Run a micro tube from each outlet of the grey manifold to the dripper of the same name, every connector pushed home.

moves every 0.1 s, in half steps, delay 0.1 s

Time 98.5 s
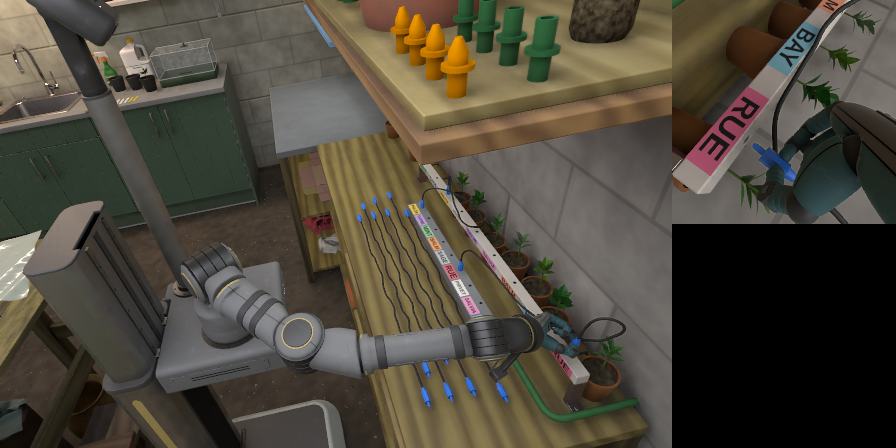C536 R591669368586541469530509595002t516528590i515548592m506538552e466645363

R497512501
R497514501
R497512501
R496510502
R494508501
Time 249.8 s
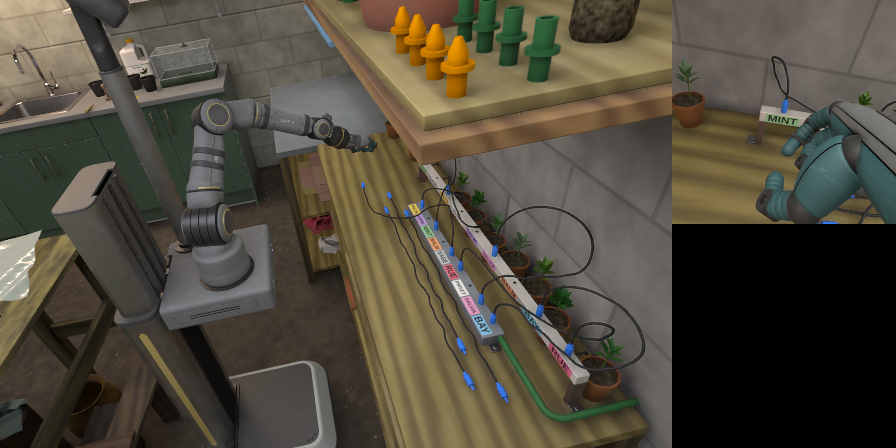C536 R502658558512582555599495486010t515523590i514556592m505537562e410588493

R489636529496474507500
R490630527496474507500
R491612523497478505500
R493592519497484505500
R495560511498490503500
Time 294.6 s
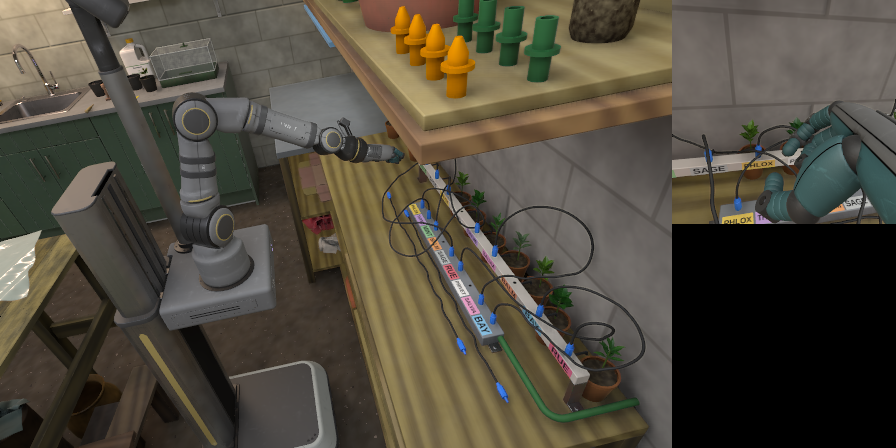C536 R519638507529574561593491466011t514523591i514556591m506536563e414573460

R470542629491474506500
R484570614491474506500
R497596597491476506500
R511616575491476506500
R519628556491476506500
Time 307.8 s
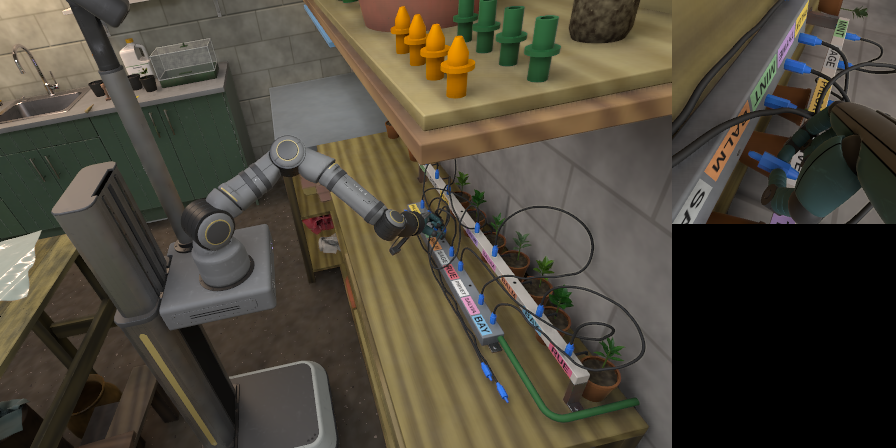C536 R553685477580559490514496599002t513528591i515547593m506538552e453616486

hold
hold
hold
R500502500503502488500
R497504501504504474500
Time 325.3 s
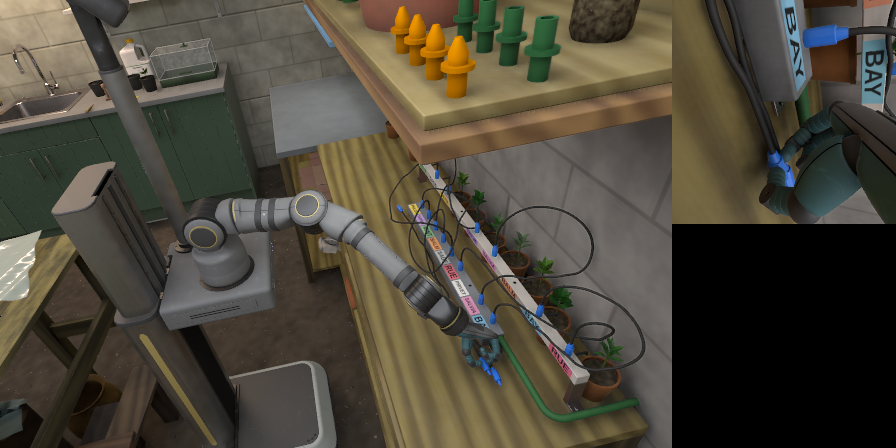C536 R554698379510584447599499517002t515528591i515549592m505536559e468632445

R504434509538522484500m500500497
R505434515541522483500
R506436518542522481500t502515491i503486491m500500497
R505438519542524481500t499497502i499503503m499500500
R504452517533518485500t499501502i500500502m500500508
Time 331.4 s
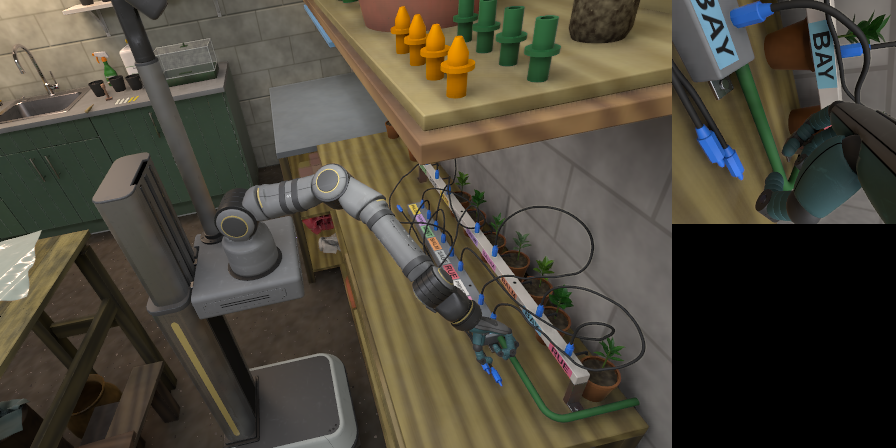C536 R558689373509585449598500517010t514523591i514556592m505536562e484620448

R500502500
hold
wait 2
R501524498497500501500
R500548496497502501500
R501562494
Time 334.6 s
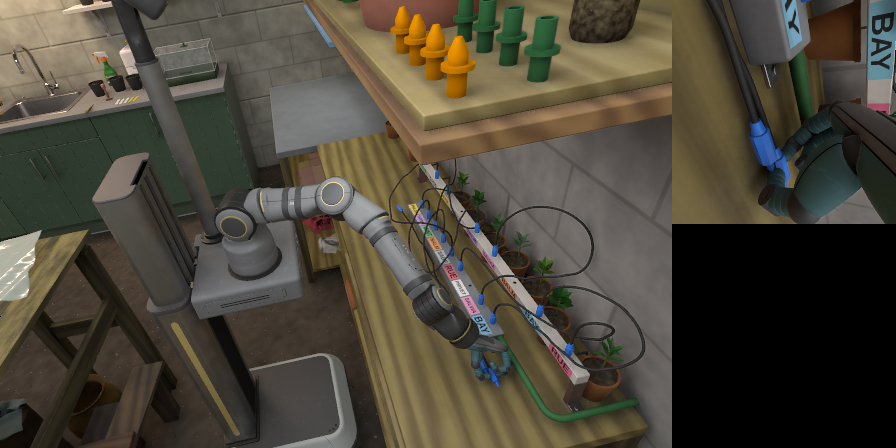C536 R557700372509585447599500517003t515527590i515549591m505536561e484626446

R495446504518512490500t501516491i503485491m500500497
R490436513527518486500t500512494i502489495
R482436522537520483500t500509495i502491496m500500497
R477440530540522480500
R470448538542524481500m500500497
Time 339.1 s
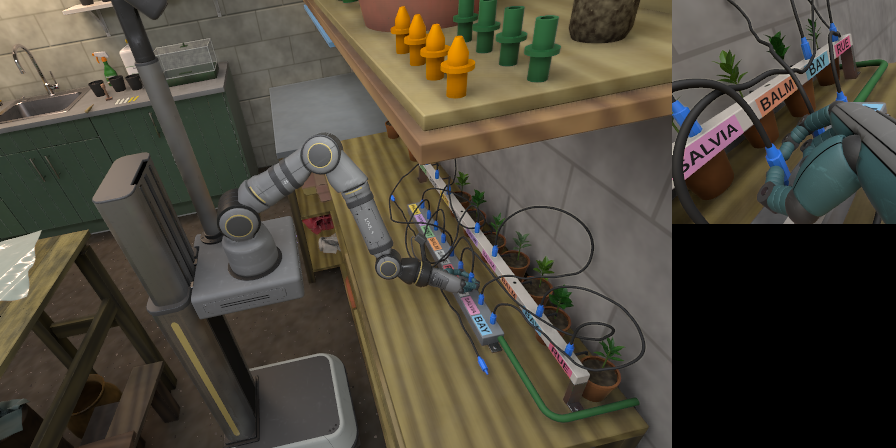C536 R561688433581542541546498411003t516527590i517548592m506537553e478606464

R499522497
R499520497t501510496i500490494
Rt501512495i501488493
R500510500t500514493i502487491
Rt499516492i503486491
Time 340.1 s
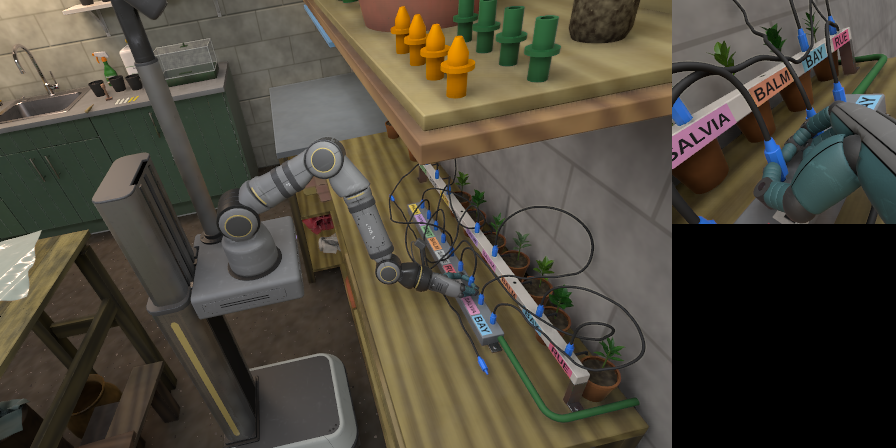C536 R561691432581542541546498411002t520528591i515548591m506537553e479609464

R501500503i500501500
R501498503t499498500i499502500
R500492500t499497500i499502500
R498482499497500501500t500495500i499504500
R497482498t498495500i499507500m500499504
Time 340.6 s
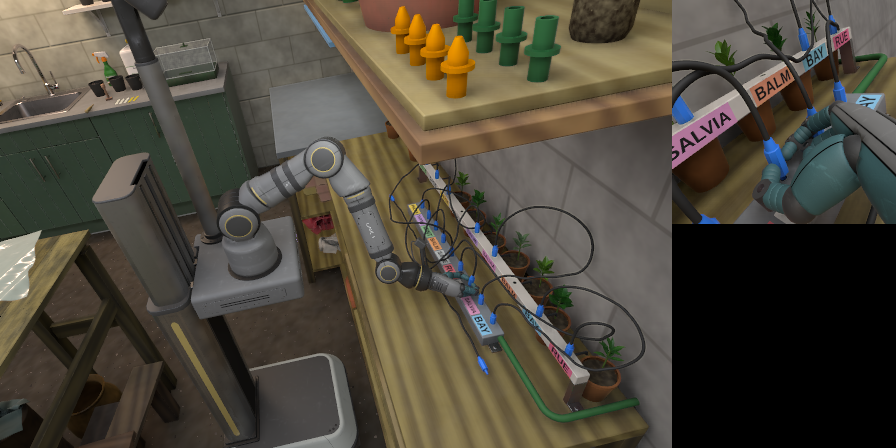C536 R561691433581542541546498411005t520526591i515551592m506537553e479608464

R497486498t496497500m500500505
Rt496499500i500503500m500500506
Rt497500500m500500505
Rm500500504
Rt499500500m500500503
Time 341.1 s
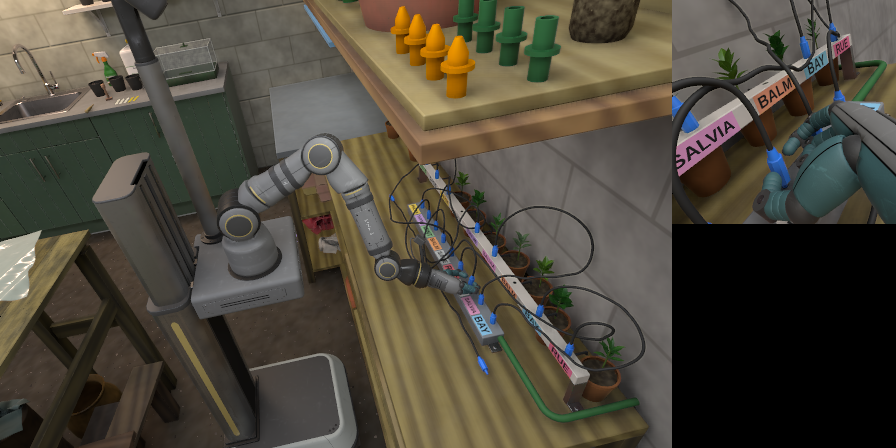C536 R560689432581543540546497411012t516522590i515557592m506537559e478606464

Rt499501500i500499500
R503492499491502504500t499505500i500495500
R506480499478504512500t500505500
R508474498476504513500i500495500
R509478501i500495500
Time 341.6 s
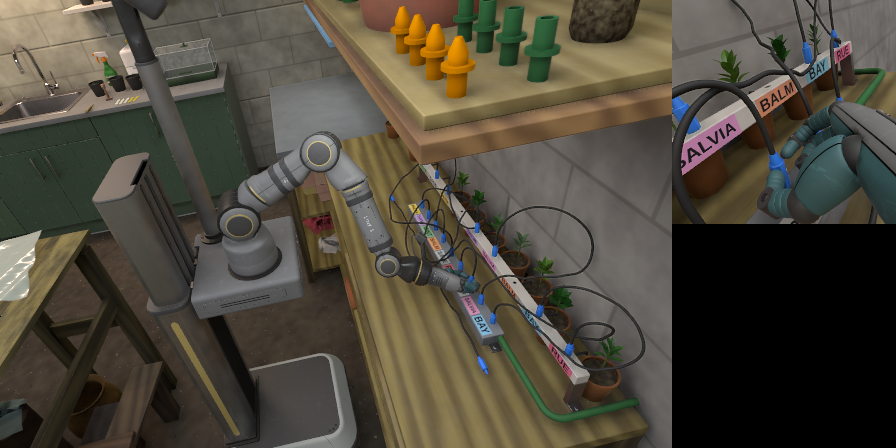C536 R561687432580548537545493411006t514526591i515553592m506537562e477605465

Rt500501500i501495500
R504494500t500502500i501495500
Rt500502500i501495500
Rt500503500i500495500
Rt500504500i500495499
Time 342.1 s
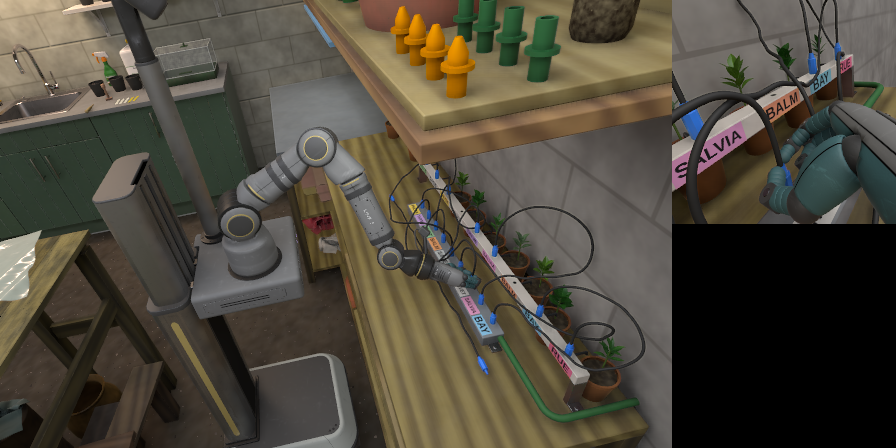C536 R562685432578552533545490411001t515528591i516546592m506537562e476603468

Rt500502498i500497498
R500504500t500506496i501494496m500500498
R499510502t501510495i502491494m500500497
R498514503
R498520503t501511495i502491495m500500497
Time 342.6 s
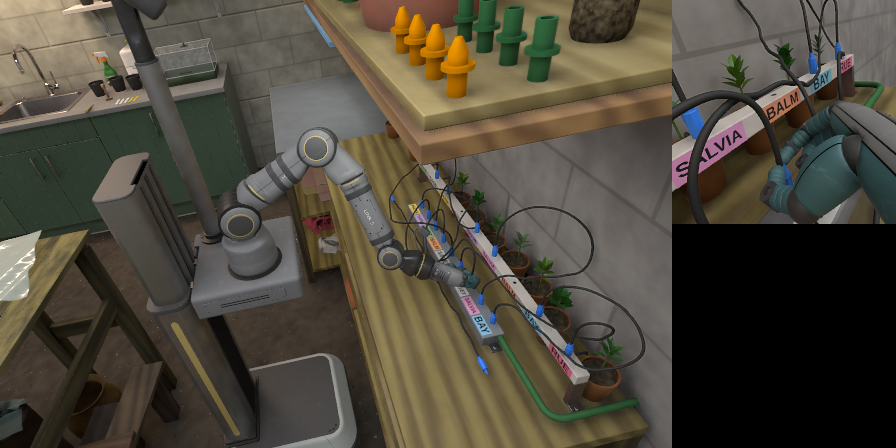C536 R562686432579552533545490411000t515529590i516544591m506537560e476603468

R500526504
R500530504m500500497
R500532504t500509496
R500532504m500500497
R498532503
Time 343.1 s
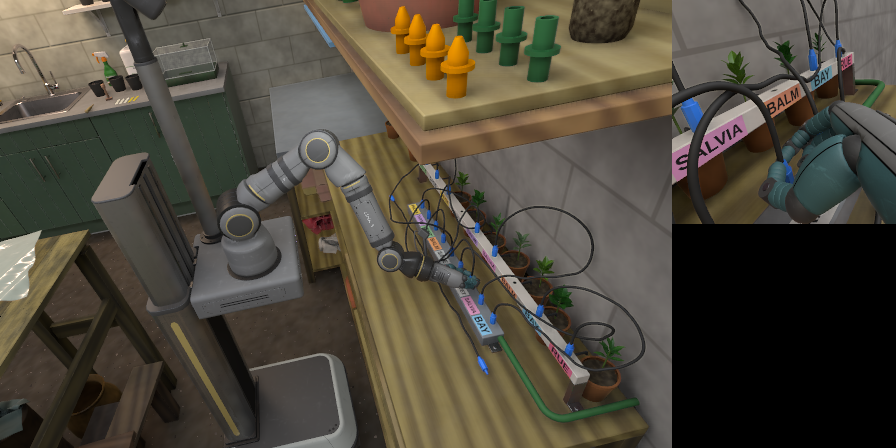C536 R561688433579552533545489411000t517530589i516545591m506537556e477605468

hold
Rm500501498
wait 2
R498508499
R498494496t498504499i500497498m500499502e494490506
R498492496t498497501i499506500m500500505e492488505
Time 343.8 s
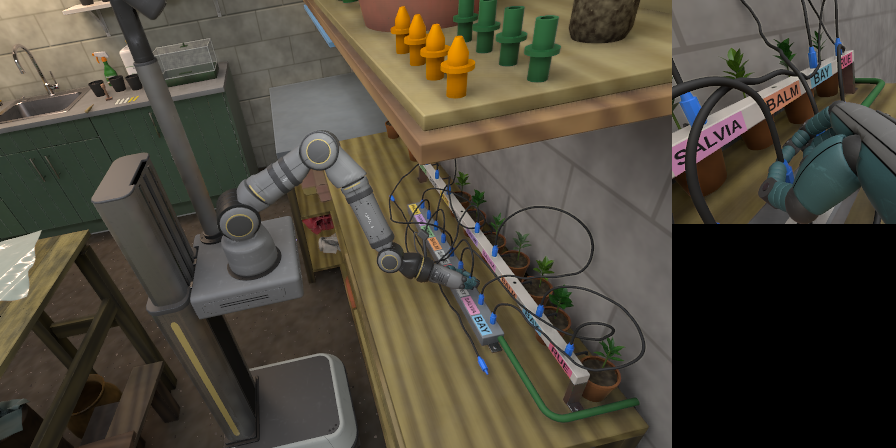C536 R562688433579551533545489411000t517530589i516545591m506538553e477605468

R498492496t498493501i499511500m500498507
R497494493t498493501i499511500m500499507
R491496492t498494501i499507501
R478494486t499498501i499502501
R465488481499500502500
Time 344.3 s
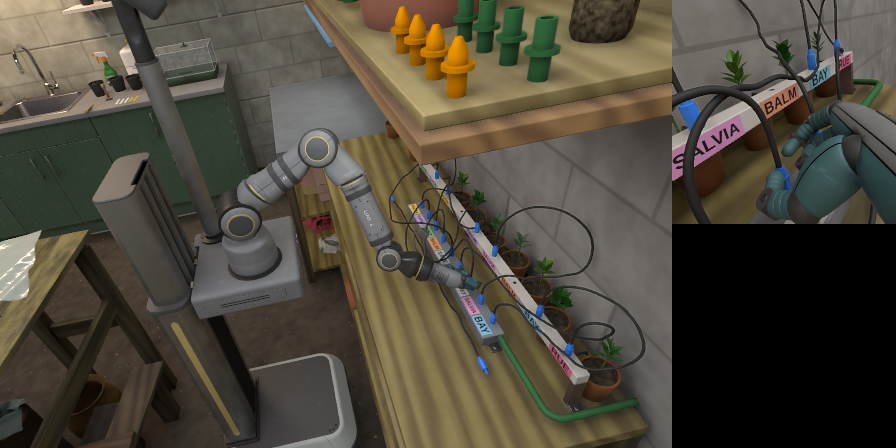C536 R561687432578552533545490411010t514523590i515556591m506536561e476604468

R444470473494500510500i500499500
R431450467488498519500
R437428466479492522500
R453412466471484524500
R467400466465478523500
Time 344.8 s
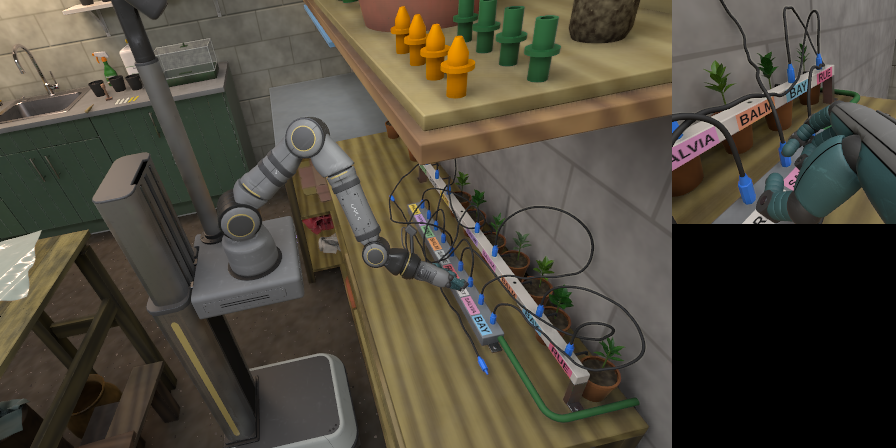C536 R550680427574560531546488412010t514523591i514556592m506536562e469594466

R474394465463474522500
R475392464461472521500
R476392462460472523500
R477394460460472523500
R480396457461472521500
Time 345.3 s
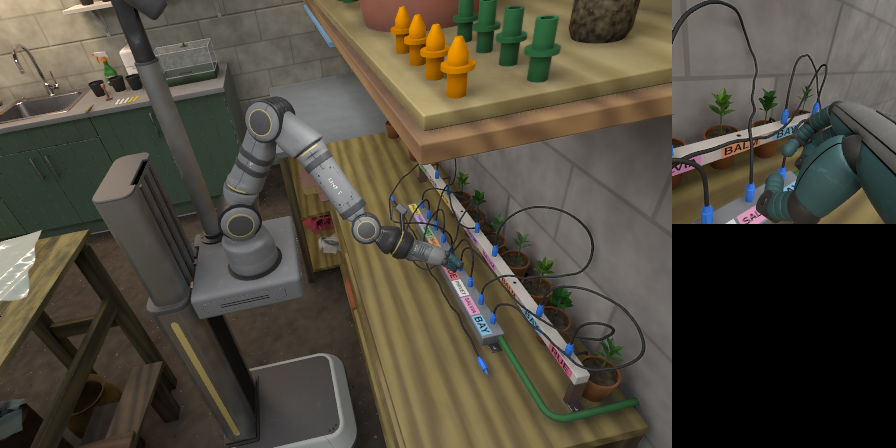C536 R544660421558577525563477426010t514523591i514556592m506536562e452579460

R483400447460472520500
R485406437460474520500
R493424420460474520500
R498448407459474522500
R508486404460474523500e552518492
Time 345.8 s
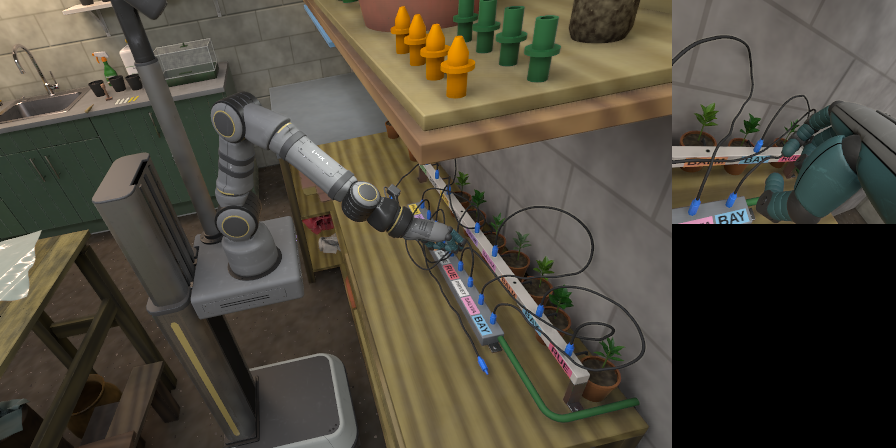C536 R540641410543589513579470447010t514523591i514556592m506536562e439574453

R514520405459474524500
R521552419460472523500
R526574434459472522500
R529590452460472520500
R531600465461472521500
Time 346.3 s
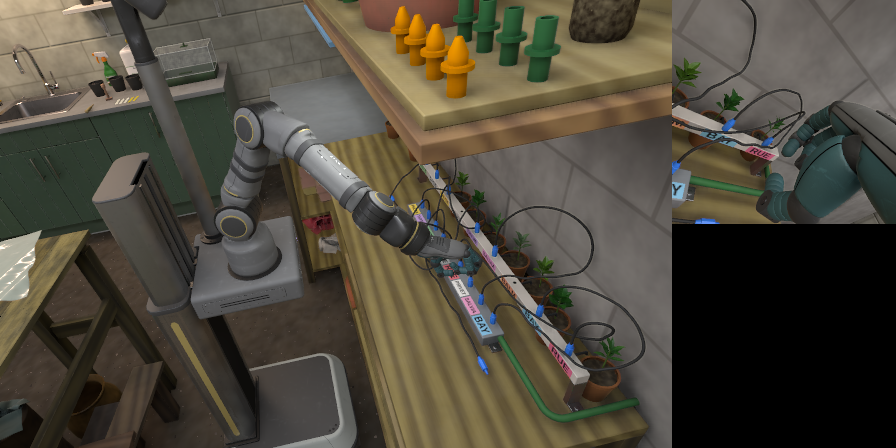C536 R542645392527596493592472471010t514523591i514556592m506536562e451579450

R530606474461472521500
R530608478461472521500
R529610483460474520500
R528610485460474520500
R528610485460474520500
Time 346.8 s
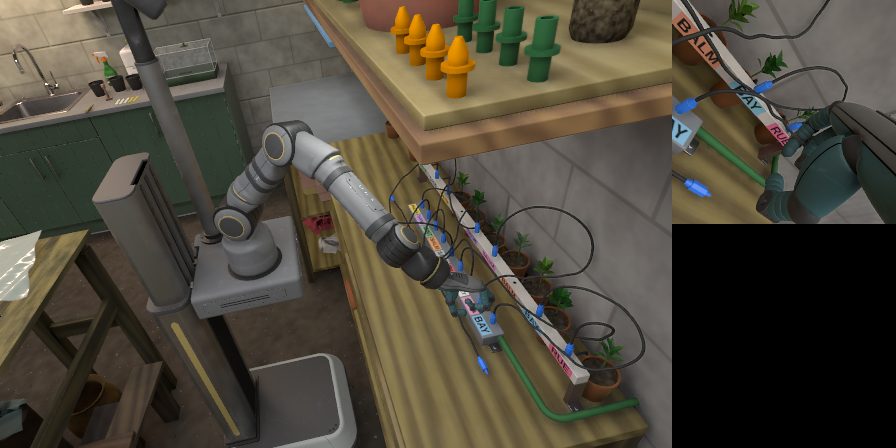C536 R548666385516595472598482496010t514523591i514556592m506536562e464589445

R528608485461472521500
R526598485467476520500
R521584485472480515500
R515556491
R508530495
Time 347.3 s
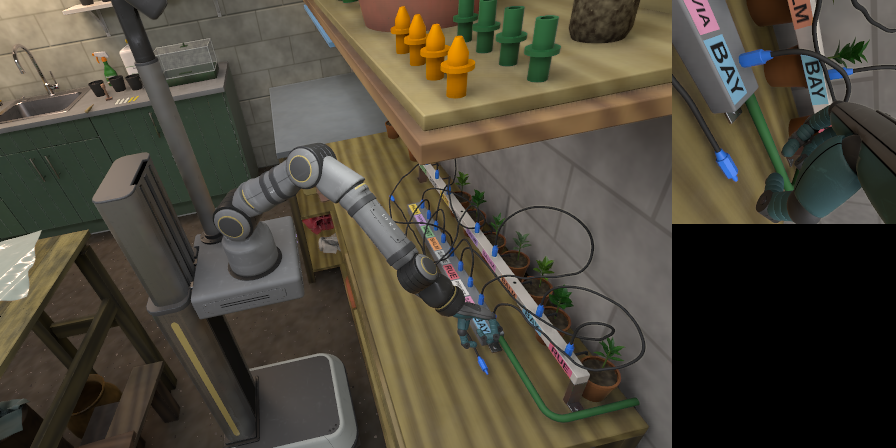C536 R553686381510587451599497516010t514523591i514556592m506536562e474602442

hold
hold
hold
hold
R503526499497502501500
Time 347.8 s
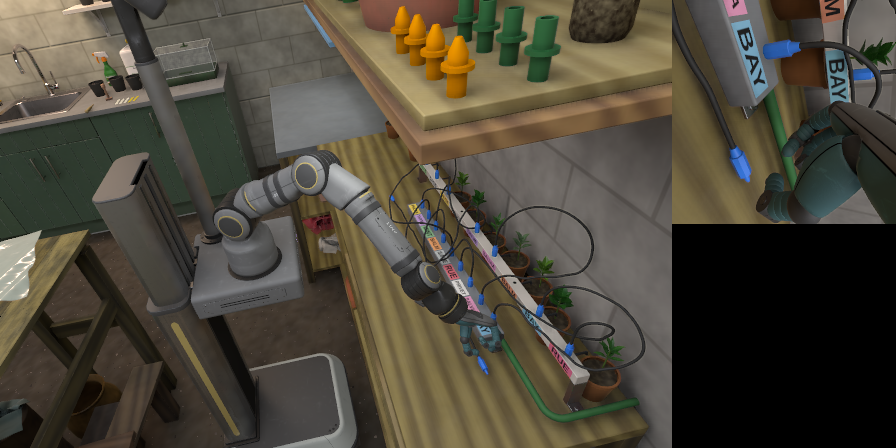C536 R553690380510585448598500519010t514523591i514556592m506536562e476605441

R503550499497506501500
R503562499
R503554499
R500536500
R500520500
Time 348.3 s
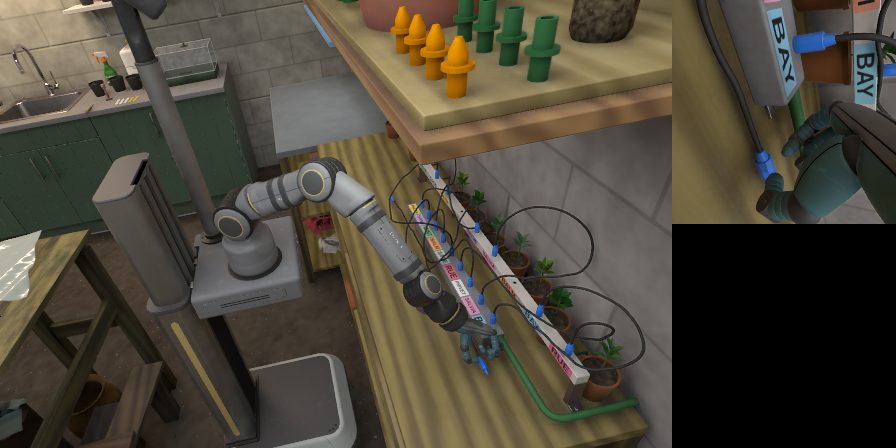C536 R554698380508585447599500516010t514523591i514556592m506536562e478610441

hold
hold
hold
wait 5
R500498500500502500500t501505500i501495500
hold
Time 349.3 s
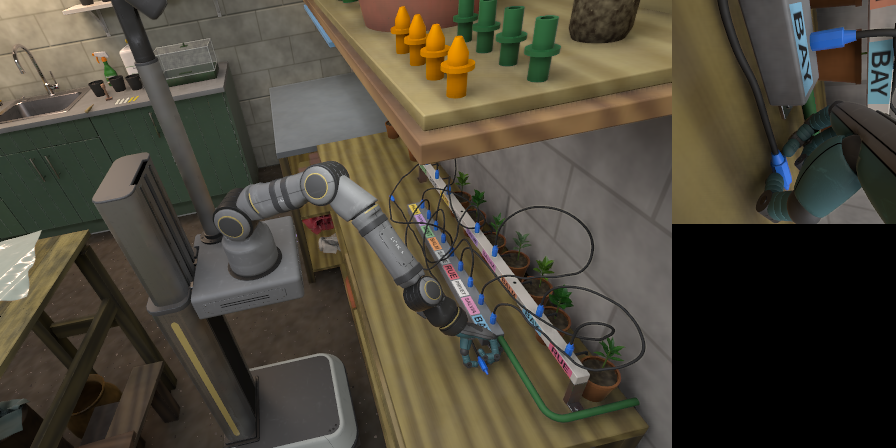C536 R554701380508584447599500516010t514523591i514555592m506536562e479612441

Ri501495500
R502498501500502500500i500495500
Rt500497499i500499499
Rt500505496i501493496m499500499
R501500498t502513492i503487491m500500498
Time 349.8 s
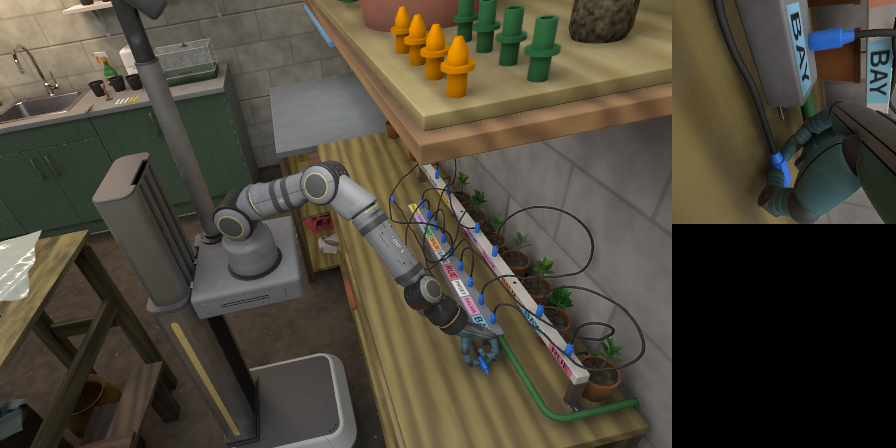C536 R554700380508585447599500515005t515526591i515550592m506536562e479612441

R499498497t503519490i504484489m500500497
R499482497504502498500t502518490m500500497
R500464500508504495500t502519489i504482488m500500497
R501448503518510490500m500500497
R501440506529516487500
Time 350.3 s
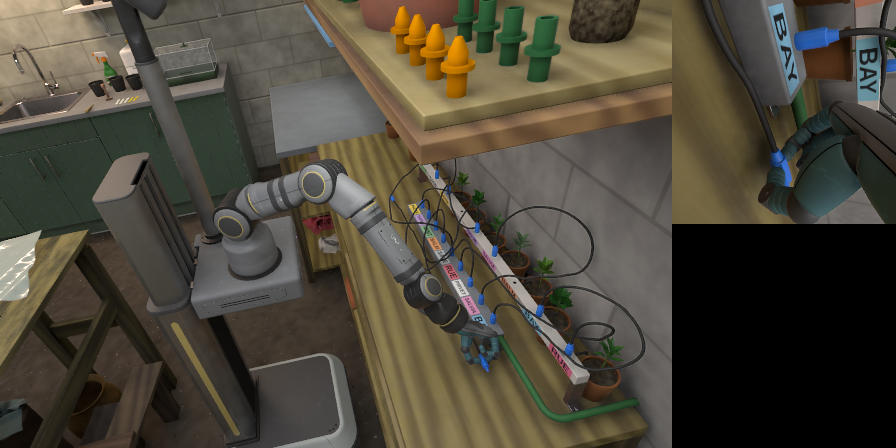C536 R554697380508586449599498513002t515527590i515549591m505536558e478610440

R502436508535520484500t502519488m500500497
R503436511539522482500
R504436517542522481500
R505438519542524481500m500501498
R505440522542524481500
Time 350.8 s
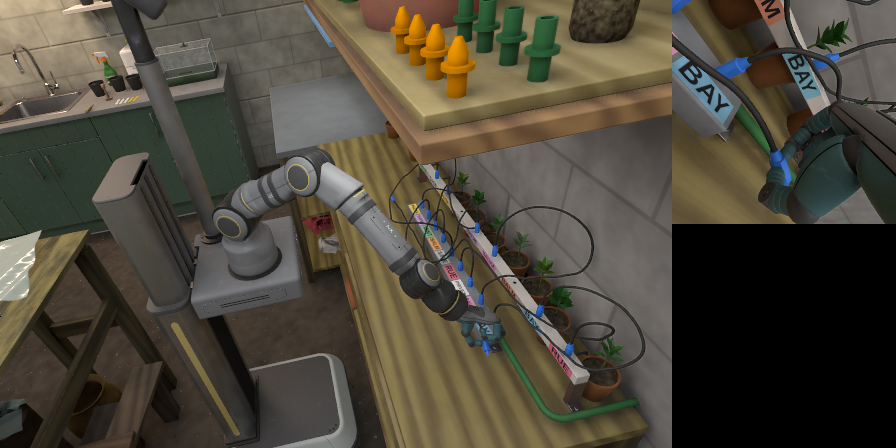C536 R555685383514594470599485497002t516528591i515549592m506536554e473602437

R507440523542524481500
R508442526542522481500
R508444526542522481500
R507444528542522481500
R508444529542522481500
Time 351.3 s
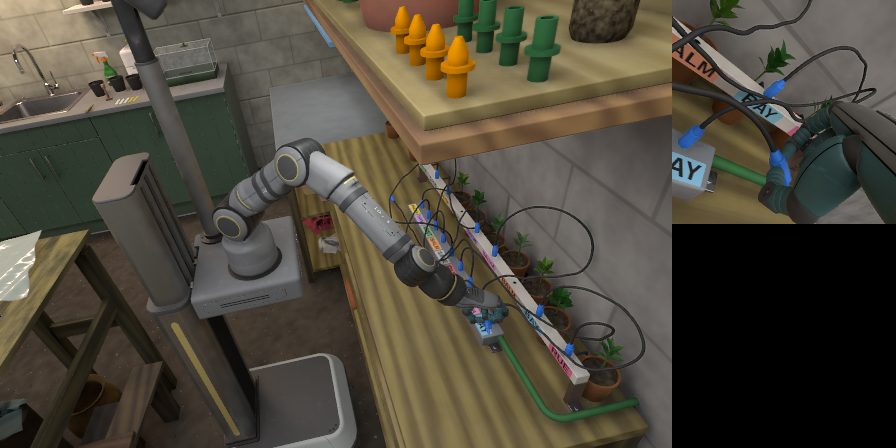C536 R557674388524597494594476476003t516528591i515549592m506537553e469596438

R507446530542522481500
R509448531540522480500
R510452534540524480500
R511458540540524480500
R511468547542522481500
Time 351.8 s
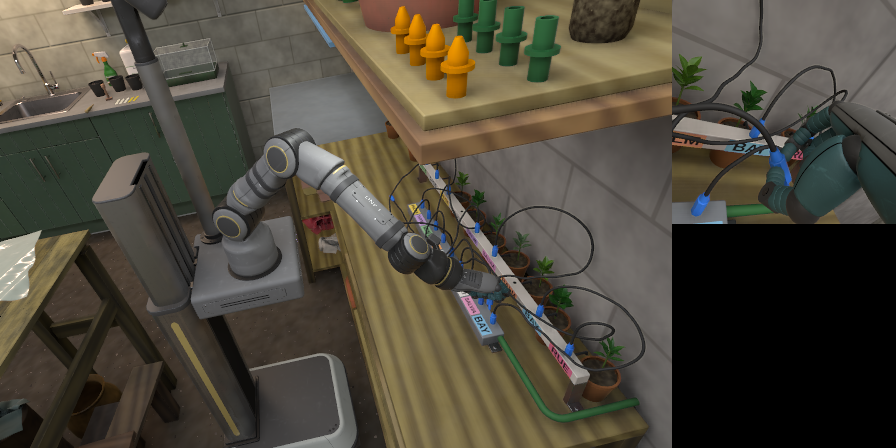C536 R559663395538591516585473454003t516528591i515549592m506537553e464591439

R515478552542522481500
R520496552542522481500
R525508551542522481500
R532518548542524481500
R538522542540524480500
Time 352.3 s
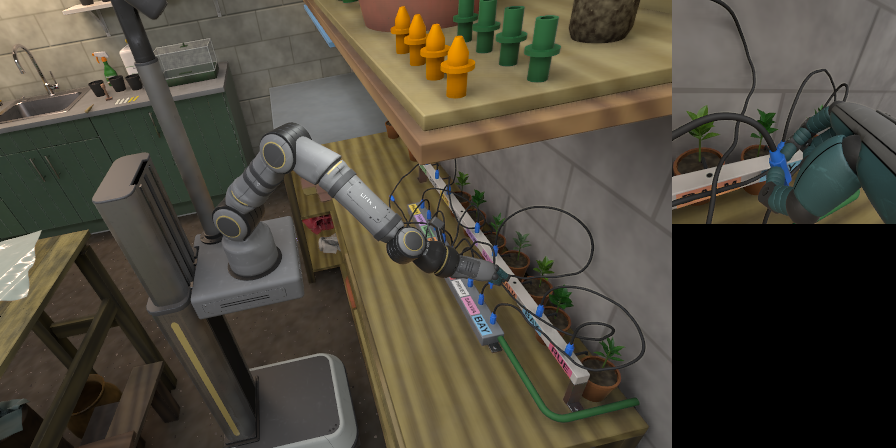C536 R563660406553577534573478435003t516528591i515549592m506537553e462589441

R542522538540524480500
R547524534540522480500
R551524531542522481500
R552524530540522480500
R552522527538522481500
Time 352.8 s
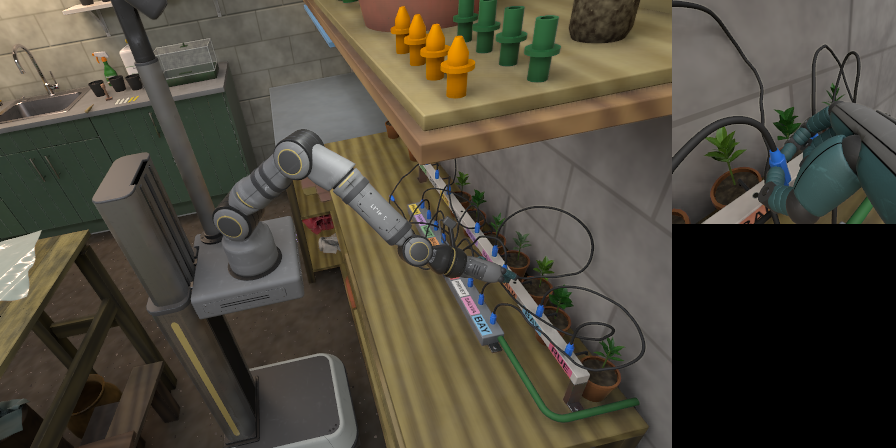C536 R573664414569558543559490420003t516528591i515549592m506537553e468594443

R548520525533518485500
R534516516522512490500
hold
R508504502504504498500
R502500501
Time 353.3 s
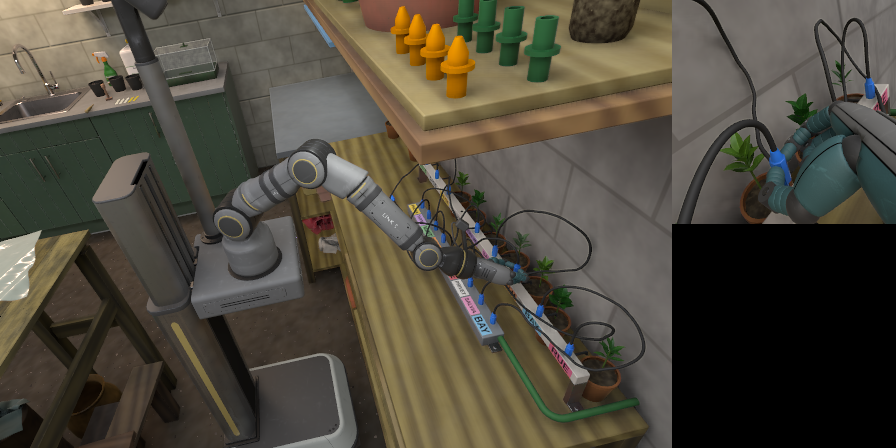C536 R581667417578544545550500413003t516528591i515549592m506537553e474601444

hold
hold
R500500500
R500508500492498505500t500519488i504481487
R500518500485494509500
R500522500
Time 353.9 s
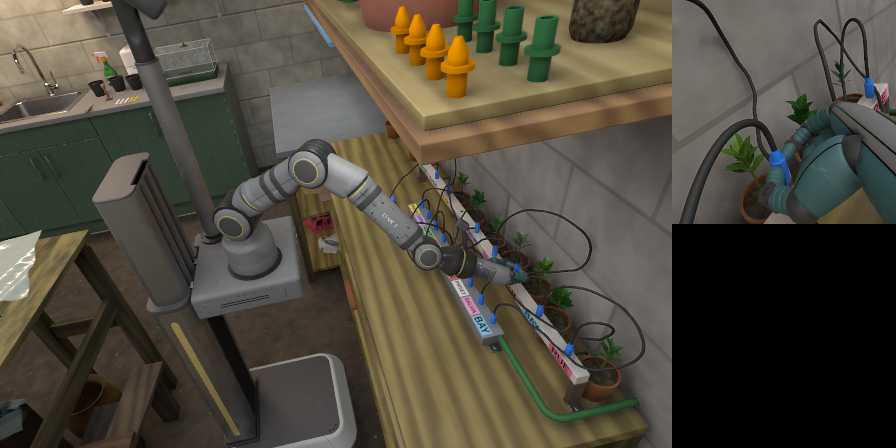C536 R581668417578544544550500413003t515528591i515549592m506537553e474601444

R501520498490496505500
R499516497
R498516499
R498520499t506517490i504481485
R500522500
